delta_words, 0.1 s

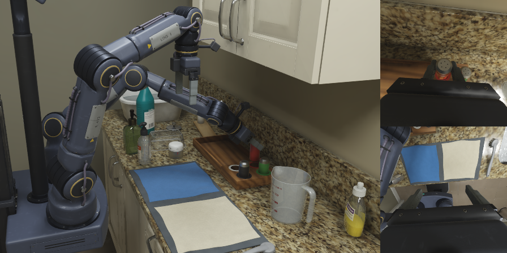R -7 338 1187, 0 100 0, 35 0 -94, 110. L 264 596 1426, 72 64 27, 35 0 -94, 37. Base. Camera 717, 1 35 94, 100 -2 0

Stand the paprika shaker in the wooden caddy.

R right 0 L right 1 down 6 near 1 tipaway 0 close 10 B500500500
